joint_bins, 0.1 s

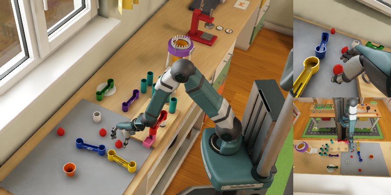R joints 25 37 129 -27 33, 524 -182 51, 28 23 -93, 63 -77 0, 64, tips 15 6 125, 21 86 126, 4 85 126. Torso joints 582. Base. Camera 586 1062 1573, -11 -71 -70, -99 10 5

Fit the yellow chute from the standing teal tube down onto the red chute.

126 121 125 142 113 210 128 128 128 128 128 128 128 128 128 128 128 128 128
